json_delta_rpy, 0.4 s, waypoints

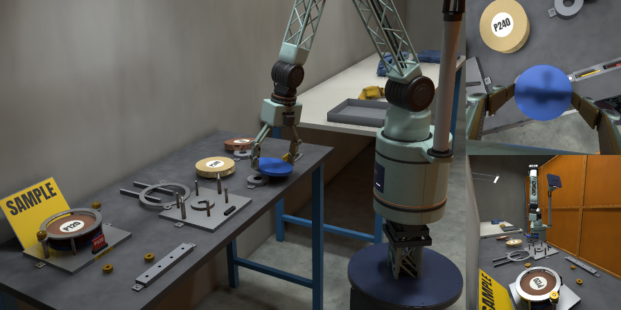R 590 202 908, 18 0 -98, -86 -48 -16, 148. Base. Camera 736 1901 1619, 0 -93 -36, -100 2 -6

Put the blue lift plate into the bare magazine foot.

{"arm": {"position": {"x": 112.4, "y": 91.4, "z": 57.0}, "rotation": {"roll": 2.1, "pitch": 5.1, "yaw": -22.7}, "grip": 0.76}, "base": {"forward": -0.1, "left": 0.0, "turn_left": 0.0}}
